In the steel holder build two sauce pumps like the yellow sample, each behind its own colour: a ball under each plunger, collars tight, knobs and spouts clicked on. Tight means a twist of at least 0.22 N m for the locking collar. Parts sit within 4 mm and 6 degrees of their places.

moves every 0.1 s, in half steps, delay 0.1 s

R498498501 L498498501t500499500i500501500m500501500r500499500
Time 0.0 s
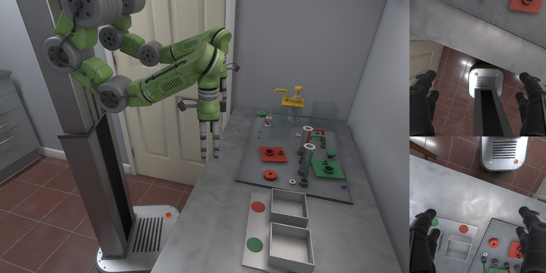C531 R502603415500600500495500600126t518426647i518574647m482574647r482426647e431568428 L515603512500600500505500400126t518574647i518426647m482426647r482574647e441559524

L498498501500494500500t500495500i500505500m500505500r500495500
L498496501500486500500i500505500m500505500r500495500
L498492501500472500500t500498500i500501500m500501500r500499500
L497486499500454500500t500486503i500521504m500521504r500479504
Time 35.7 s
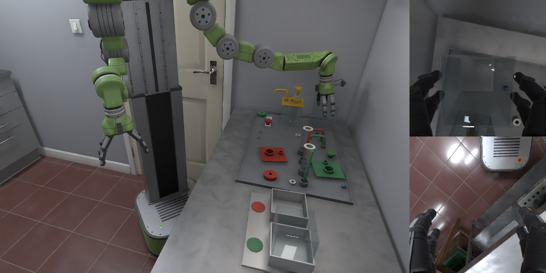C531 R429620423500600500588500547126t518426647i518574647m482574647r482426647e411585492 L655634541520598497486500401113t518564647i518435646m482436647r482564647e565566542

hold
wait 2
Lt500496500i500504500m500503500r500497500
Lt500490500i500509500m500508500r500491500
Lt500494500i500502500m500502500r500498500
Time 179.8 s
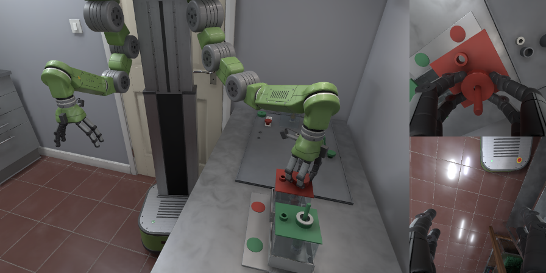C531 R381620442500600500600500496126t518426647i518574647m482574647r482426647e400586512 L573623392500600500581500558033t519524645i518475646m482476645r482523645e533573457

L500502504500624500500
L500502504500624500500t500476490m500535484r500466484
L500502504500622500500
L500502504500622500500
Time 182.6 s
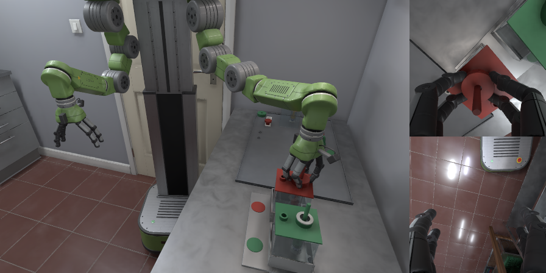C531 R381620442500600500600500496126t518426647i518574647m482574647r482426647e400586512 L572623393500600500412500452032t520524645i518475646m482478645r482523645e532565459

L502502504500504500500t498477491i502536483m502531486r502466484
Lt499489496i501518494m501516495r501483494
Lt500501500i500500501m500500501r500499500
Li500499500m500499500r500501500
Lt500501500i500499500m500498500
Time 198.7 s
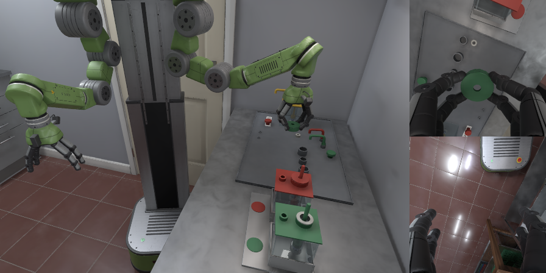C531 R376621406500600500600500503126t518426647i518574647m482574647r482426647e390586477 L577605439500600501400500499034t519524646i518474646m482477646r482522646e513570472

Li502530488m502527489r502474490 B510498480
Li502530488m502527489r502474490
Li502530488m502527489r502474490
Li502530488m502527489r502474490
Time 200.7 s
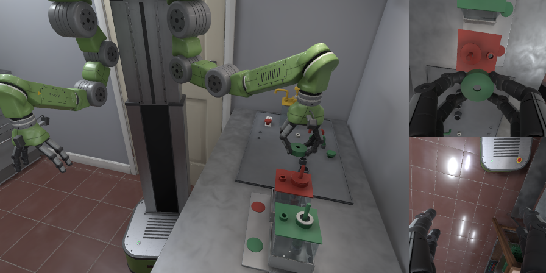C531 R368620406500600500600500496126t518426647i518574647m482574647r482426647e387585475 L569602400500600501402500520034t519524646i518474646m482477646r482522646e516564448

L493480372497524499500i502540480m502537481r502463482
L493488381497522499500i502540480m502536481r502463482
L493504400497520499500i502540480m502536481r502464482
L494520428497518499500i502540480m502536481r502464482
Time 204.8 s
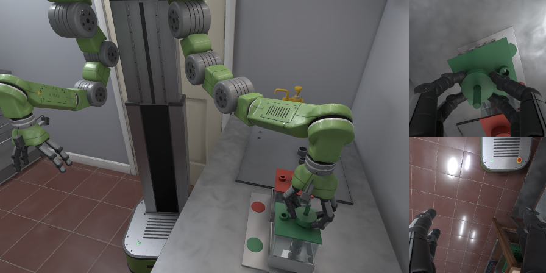C531 R368620406500600500600500496126t518426647i518574647m482574647r482426647e387585476 L563621356501600500420501561034t519524646i518474646m482477646r482523646e521567421

L499504503500618500500t499473488i503540481m503536482r503463482
L497502503500620500500i503540480m503536482r503463482
L497502503500622500500i503540480m503536482r503464482
L497502503500622500500i503539481m503536482r503464482
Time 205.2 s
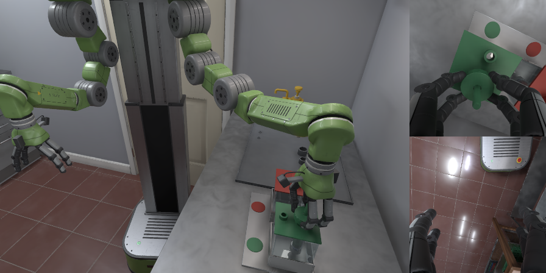C531 R368620406500600500600500496126t518426647i518574647m482574647r482426647e387585475 L563621356501600499488501599033t519523646i518474646m482477646r482522646e521564421

L497502503502622499500i503539481m503536482r503464482
L498502505502620499500i503539481m503536482r503464482
L498502505502622499500i503539481m503536482r503464482
L498502505500622500500i503539481m503536482r503464482
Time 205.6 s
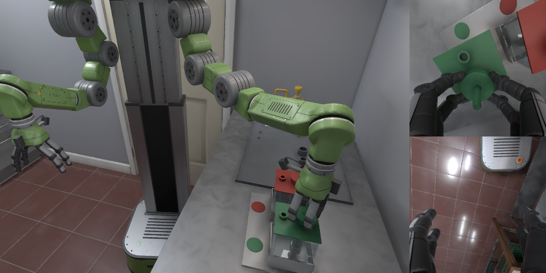C531 R368620406500600500600500496126t518426647i518574647m482574647r482426647e387585476 L563621356500600499567501574033t519523646i518474646m482477646r482522646e521562421

L499502503500622500500i503539481m503536482r503464482
L499502503500620500500i503539481m503536482r503464482
L500502504502620499500i503539481m503536482r503464482
L502502504502622499500i503539481m503536482r503464482
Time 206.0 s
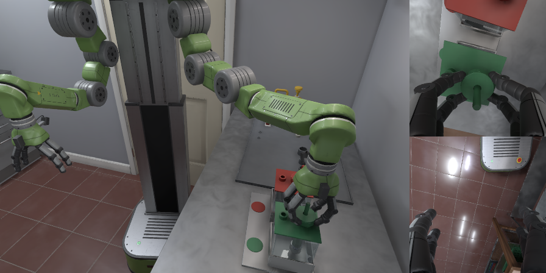C531 R368620406500600500600500496126t518426647i518574647m482574647r482426647e387585476 L563621356499600499600501497033t519523646i518474646m482477646r482522646e522559421

L501502502500622500500i503539481m503536482r503464482e502496495
L501502502500622500500i503539481m503536482r503464483
L500502504500620500500i503539481m503536482r503464483e499502498
L501502502499620498500i503539481m503536482r503464483e499506498
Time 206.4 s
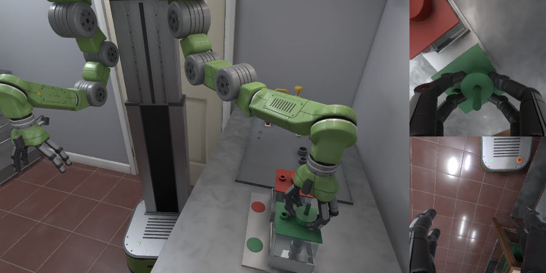C531 R368620406500600500600500496126t518426647i518574647m482574647r482426647e387586475 L563622356499600500554501416033t519523646i518474646m482477646r482522646e522557420

L501502502499620498500i503539481m503536482r503464483
L499502503500620500500i503539481m503536482r503464483e499500498
L499502503500622500500i503539481m503536482r504464483
L500502500500622500500i503539481m504536482r504464483e499506498
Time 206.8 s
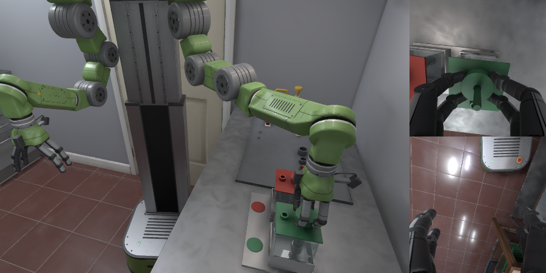C531 R368620406500600500600500496126t518426647i518574647m482574647r482426647e387586475 L563622356499600501473501404033t519523646i518474646m482477646r482522646e522557420

L500502500500622500500i503539481m504536482r504464483
L498502501500620500500i504539481m504536482r504464483
L498502501500606500500i504539481m504536482r504464483
L498502501500590500500i504539481m504536482r504464483
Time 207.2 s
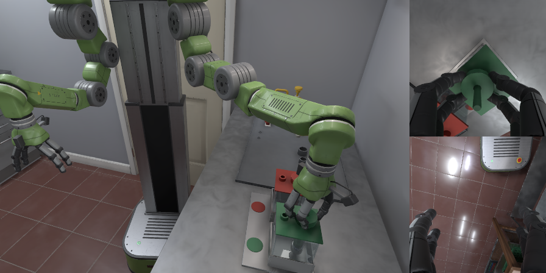C531 R368620406500600500600500496126t518426647i518574647m482574647r482426647e387586475 L563622356500600501414501449033t519523646i518474646m482477646r482522646e521556420

L498502501500558500500i504539481m504536482r504464483
Li504539481m504536482r504464483
Li504539481m504536482r504464483
Li504539481m504536482r504464483
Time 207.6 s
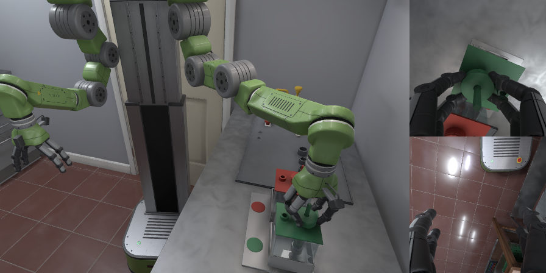C531 R368620406500600500600500496126t518426647i518574647m482574647r482426647e387586475 L563622356501600501401501490035t519524646i518473646m482477646r482523646e521554420

Lt499477491i503534485m503531486r503469486
Lt499490497i502516496m502514496r502486496
Lt500501500i500500501m500500501r500500501
Lt500501500i500499500m500499500r500501500
Lt500501500i500499500m500499500r500501500
Lt500502499i500499499m500499499r500501499
Lt500504500i500497500m500496500r500504500
Lt499508500i500493500m500492500r500510500
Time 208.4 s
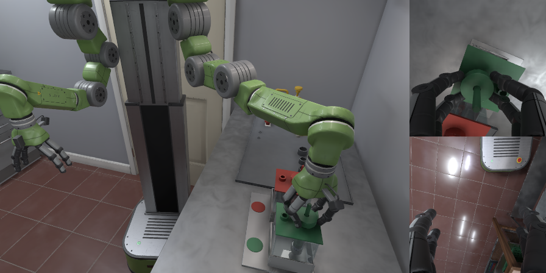C531 R368620406500600500600500496126t518426647i518574647m482574647r482426647e387586475 L563622356501600501401501490039t520526646i518471646m482474646r482525646e521554420

Lt499506501m500491500
Li500497500m500495500r500505500
Li500501500m500499500r500504500
L497492503498476501500
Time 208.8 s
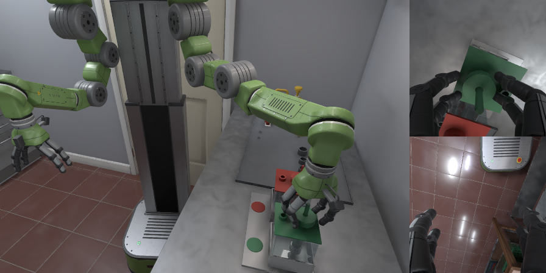C531 R368620406500600500600500496126t518426647i518574647m482574647r482426647e387586476 L563622356501600501401501489052t519533646i518465646m482466646r482532646e521554420

L499488503498444501500
L499488503498412501500
L499492503500390500500r500500501
L497496503500380500500r500499500
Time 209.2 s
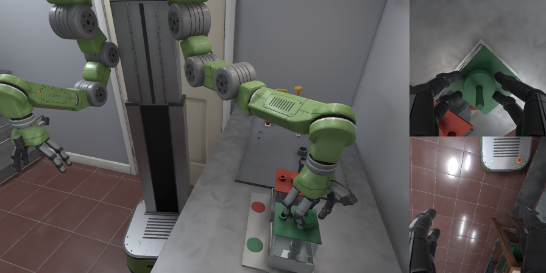C531 R368620406500600500600500496126t518426647i518574647m482574647r482426647e387586476 L563621356500600500410500456051t519533647i518466646m482466646r482535646e521556421

L498498501500378500500
L498498501500378500500r500499500
L499496503500378500500
L497496503500378500500
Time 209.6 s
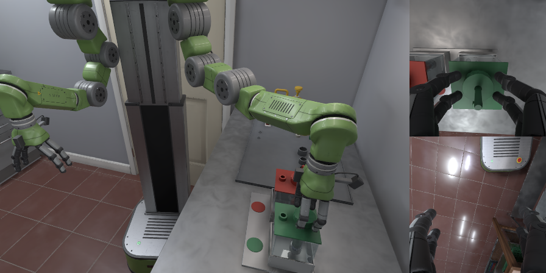C531 R368620406500600500600500496126t518426647i518574647m482574647r482426647e387586476 L563620355500600500486500401051t519533647i518467646m482466646r482534647e522560420

L497498503500378500500
L499498503500378500500
L499498503500378500500
L498496501500378500500
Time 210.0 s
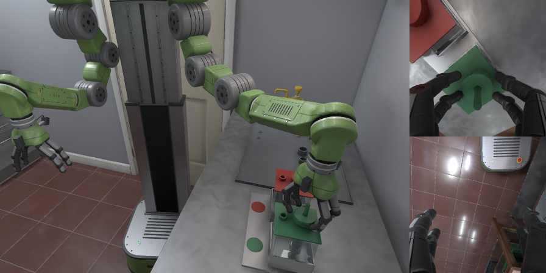C531 R368620406500600500600500496126t518426647i518574647m482574647r482426647e387586476 L563620356499600500566500425051t519533647i518467646m482466646r482534647e522564421

L496496502500378500500
L499496503500378500500
L499498503500378500500
L499496503500378500500
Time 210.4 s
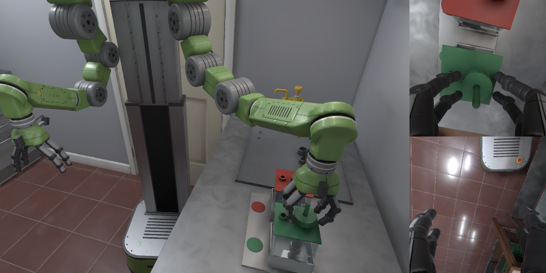C531 R368620406500600500600500496126t518426647i518574647m482574647r482426647e387586476 L563620356500600499600500502051t519533647i518467646m482466646r482534647e522567421

L496496502500378500500
L498496501500378500500
L499498503500378500500
L499496503500378500500
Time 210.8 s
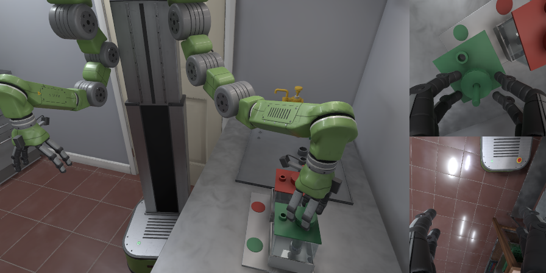C531 R368620406500600500600500496126t518426647i518574647m482574647r482426647e387586476 L563620356500600500563500578051t519533647i518467646m482466646r482534647e522570420

L496496502500378500500
L498496501500378500500
L497498503500378500500
L499496503500380500500
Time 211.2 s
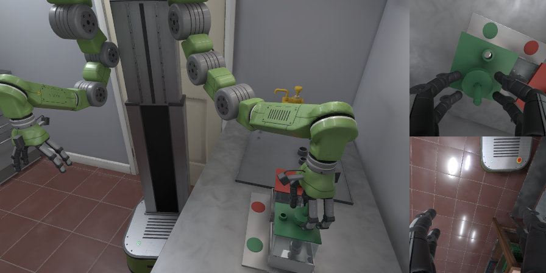C531 R368620406500600500600500496126t518426647i518574647m482574647r482426647e387586476 L563620356500600500491500600051t519533647i518467646m482466646r482534647e522571420

L497498503500380500500
L499500503499392498500
L499506503499410498500
L498508501500444500500
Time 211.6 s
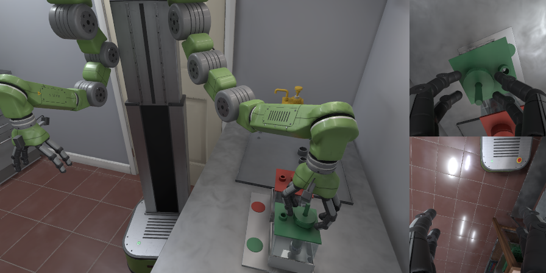C531 R368620406500600500600500496126t518426647i518574647m482574647r482426647e387586476 L563620356501600500416500554051t519533647i518467646m482466646r482534647e522573419

L496502502500476500500
hold
hold
hold
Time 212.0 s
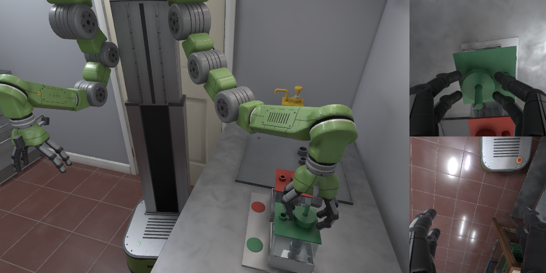C531 R368620406500600500600500496126t518426647i518574647m482574647r482426647e387586476 L563621356500600501408500539051t519533647i518467646m482466646r482534647e522573419

L499498503
Lt500496500i500504501m500504501r500495500
Lt500490500i500510501m500510501r500490500
Lt500488500i500512500m500512500r500488500
Lt500495500i500508500m500508500r500492500
Lt500493498i500511497m500509497r500490497
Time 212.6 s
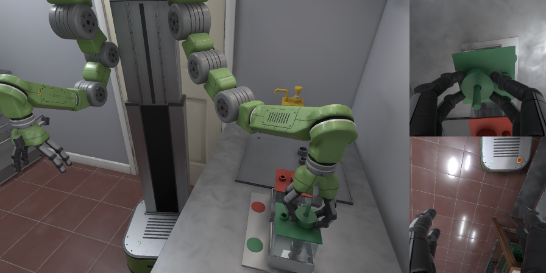C531 R368620406500600500600500496126t518426647i518574647m482574647r482426647e387586476 L563621356500600501408500539039t519527647i518472647m482472647r482527647e522573419

Lt500486494i500522491m500520492r500480492
Lt500480492i500530487m500527488r500472488
Lr500473489
Lm500524490r500474489
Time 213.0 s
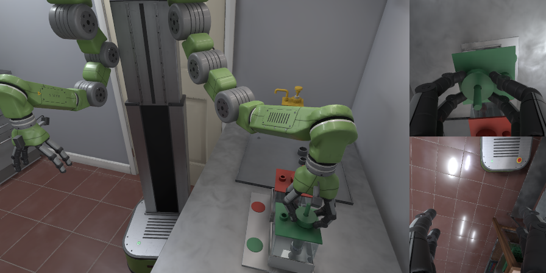C531 R368620406500600500600500496126t518426647i518574647m482574647r482426647e387586476 L563621356500600501408500539034t519524646i518475646m482477646r482524646e522573419

Li500528489
L498496501500512500500
L498500501500540500500
L496504502500572500500
